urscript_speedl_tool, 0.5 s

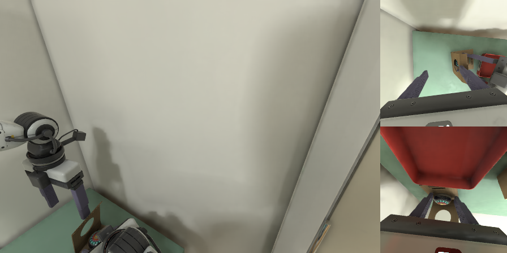R -268 554 316, -58 69 44, -61 0 -80, 69. L -345 442 349, -5 100 2, 96 6 -29, 102. Base. Camera 573, 0 46 89, 100 0 0

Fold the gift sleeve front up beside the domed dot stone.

speedl(in_tool([-0.002, -0.001, -0.002, 0.00, 0.00, 0.00]), a=5) # right
rq_move(118) # right
speedl(in_tool([0.001, 0.047, 0.020, -0.02, 0.01, 0.00]), a=5) # left
rq_move(51) # left
set_base([0.000, 0.000, 0.000])
